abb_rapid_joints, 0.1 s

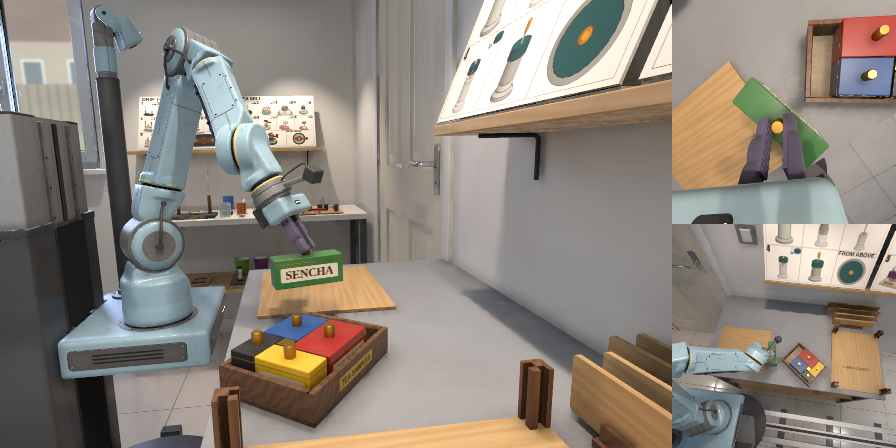R joints -28 14 -81 133 59 32 92, 377 -265 143, 48 -26 -84, -45 -89 2, 13. Torso joints 360. Base. Camera 333 -955 291, 14 98 -16, 99 -15 -2
MoveAbsJ [-28.0,14.3,-81.1,133.5,59.1,31.6,92.4], vmax, fine, tool0;
g_MoveTo 13.2;
Set_torso [360.3];
Set_base [0.0,0.0,0.0];

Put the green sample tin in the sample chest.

MoveAbsJ [-27.5,20.0,-82.8,131.5,61.4,31.9,99.4], vmax, fine, tool0;
g_MoveTo 6.3;
